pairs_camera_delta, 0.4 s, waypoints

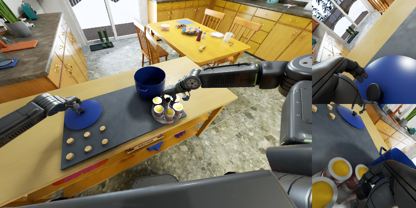R 69 -19 608, 0 62 79, -91 -32 25, 33, tips 13 16 104, 20 62 105, 5 62 106, -8 34 55, -18 33 50. L -447 24 618, -5 57 82, 27 80 -54, 45, tips 13 -10 105, 20 -68 105, 5 -69 105, -8 -34 56, -18 -33 51. Base. Camera 583, 0 -62 -79

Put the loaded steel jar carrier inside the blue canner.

R: position x=+1 y=+8 z=+8 grip=-13 thumb thumb_x=+0 thumb_y=+6 thumb_z=+0 index index_x=+0 index_y=-8 index_z=+0 middle middle_x=+0 middle_y=-9 middle_z=+0 ring ring_x=+0 ring_y=+0 ring_z=-1 little little_x=+0 little_y=+0 little_z=+0 | L: position x=+0 y=+0 z=+0 grip=+1 thumb thumb_x=+0 thumb_y=+0 thumb_z=+0 index index_x=+0 index_y=+0 index_z=+0 middle middle_x=+0 middle_y=+0 middle_z=+0 ring ring_x=+1 ring_y=+0 ring_z=+0 little little_x=+0 little_y=+0 little_z=+0 | base forward=+0 left=+0 turn_left=+0.0
